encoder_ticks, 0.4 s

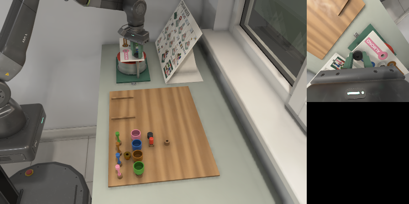R joints -35 48 62 0 70 166, 600 293 146, 0 0 -100, -74 67 0, 28. Torso joints 458. Base. Camera 541 -761 773, 10 74 -66, 99 -12 0
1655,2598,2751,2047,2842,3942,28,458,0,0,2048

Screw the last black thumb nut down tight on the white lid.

1655,2598,2750,2047,2844,3942,43,458,0,0,2048
